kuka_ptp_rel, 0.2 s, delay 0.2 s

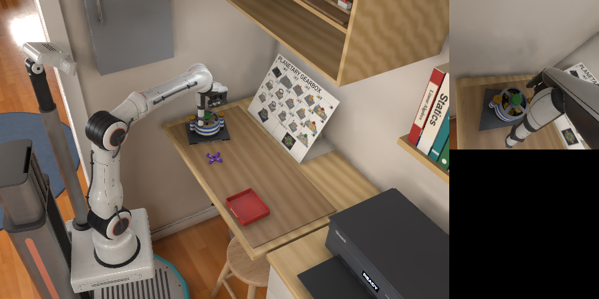R joints -37 4 93 1 57 -43, 493 414 136, 1 0 -100, 53 85 0, 99, tips 21 -15 175, 22 148 176, 9 63 110, -14 58 93, -31 56 84. Torso joints 269. Base. Camera 215 -1037 1245, 18 73 -67, 97 -23 1

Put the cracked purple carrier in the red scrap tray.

PTP_REL {A1 0.74, A2 -1.17, A3 1.17, A4 -0.22, A5 -0.02, A6 0.37}
GRIP(81.6)
SET_thumb({thumb_x 0.3, thumb_y 14.3, thumb_z 1.4})
SET_index({index_x -0.3, index_y -9.2, index_z 1.6})
